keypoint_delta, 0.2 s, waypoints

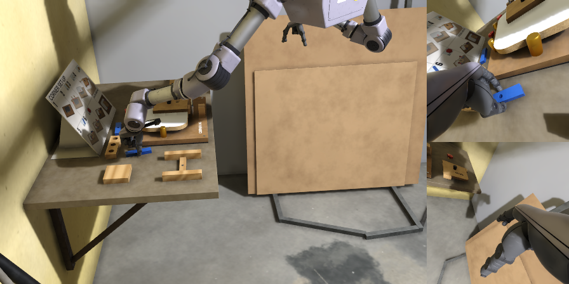R 360 669 2109, 0 100 1, -73 0 68, 96, tips 15 -12 123, 26 105 124, 5 106 126, -11 40 66, -27 38 59. L -339 883 1500, 0 100 -1, 46 -1 -89, 13, tips 15 -27 124, 22 -66 126, 5 -44 74, -11 -40 66, -27 -37 60. Base. Camera 876, -2 50 87, 100 5 0

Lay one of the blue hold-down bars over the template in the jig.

R500500500t501500500i500500501m500499500r500500500l500500500 L500502500498500505503500495t500496500i499503500m500500500r500500500l500500499
